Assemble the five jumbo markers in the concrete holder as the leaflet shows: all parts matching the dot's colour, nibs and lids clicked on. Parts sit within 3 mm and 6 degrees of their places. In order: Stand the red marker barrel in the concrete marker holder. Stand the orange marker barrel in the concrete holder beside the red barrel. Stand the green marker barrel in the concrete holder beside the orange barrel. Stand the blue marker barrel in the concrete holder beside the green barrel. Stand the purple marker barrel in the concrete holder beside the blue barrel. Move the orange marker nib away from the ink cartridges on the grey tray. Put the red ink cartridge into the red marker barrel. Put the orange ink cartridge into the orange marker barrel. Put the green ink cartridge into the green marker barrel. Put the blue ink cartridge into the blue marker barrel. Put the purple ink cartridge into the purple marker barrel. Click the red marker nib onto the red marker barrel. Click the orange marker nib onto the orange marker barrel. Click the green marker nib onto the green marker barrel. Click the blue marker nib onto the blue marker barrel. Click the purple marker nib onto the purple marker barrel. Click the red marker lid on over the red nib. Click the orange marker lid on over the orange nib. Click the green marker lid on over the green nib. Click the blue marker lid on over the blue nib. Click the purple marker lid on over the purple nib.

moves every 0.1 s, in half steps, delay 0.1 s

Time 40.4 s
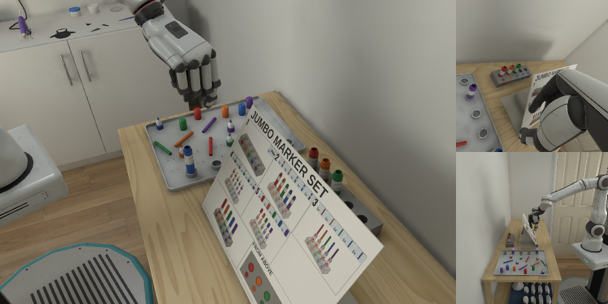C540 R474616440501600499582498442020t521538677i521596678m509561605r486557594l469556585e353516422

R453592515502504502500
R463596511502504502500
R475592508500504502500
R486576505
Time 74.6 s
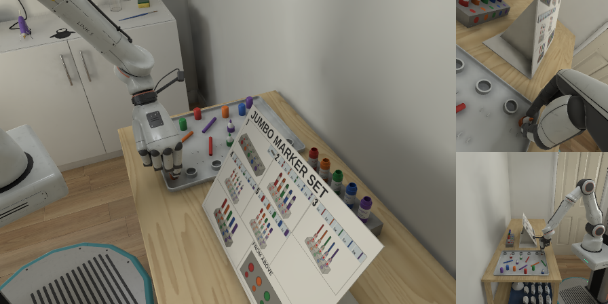C540 R452670441498600503541504409004t522547676i523581678m510564589r485561580l469560572e380523437

Rt500507498i501493498m500500501r500499500l500500501
Rt500499500i500501500m501500499r500500499l500501499
Rt500498500i500502500
Rt500498500i500502500
R500500500t500498500i500502500
Rt500494500i499508500m500499502r500499502l500499502
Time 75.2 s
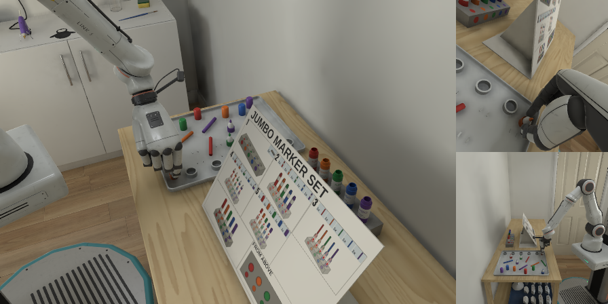C540 R452670441498600503541504409007t521545676i523583678m510564589r486560580l468560572e380523437

Rt500491500i499514499m499498507l501497504
Rt500493500i499511500m499499505r500498508l501497508
Rt500497500i499505500m499499510r500499506l501499504
Rr500499504l502497505
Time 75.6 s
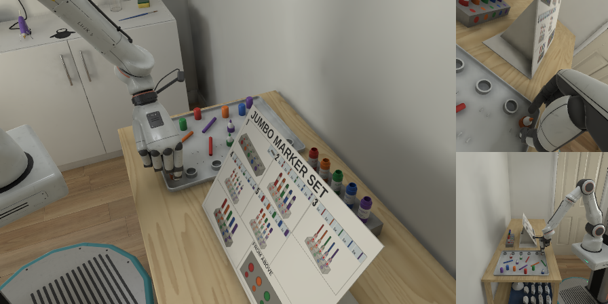C540 R452670441498600503541504409020t521537676i522595677m509562595r486559583l469557576e380523437

Rm500500507r500500503l501498504
Rl501499505
Rm500500503r500500503l500500502
Rm500500503r500500503l500501502
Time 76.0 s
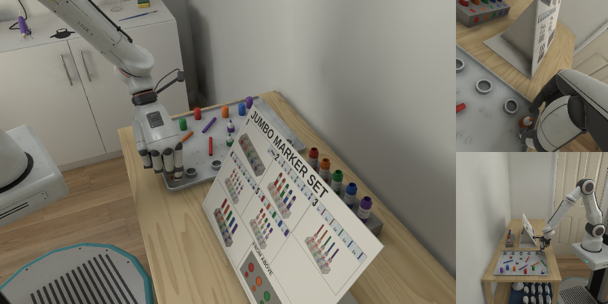C540 R452670441498600503541504409021t521537676i521596678m509561603r486558589l470555582e380523437

R498496500r500500503
R498478498r500499502
R498458498r500499502
R500452500
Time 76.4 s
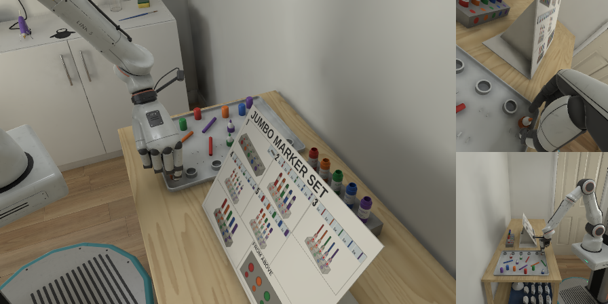C540 R452668441498600503541504409021t521537676i521596678m509561605r486558593l469556584e378522436

R500460500
R500478500
hold
hold
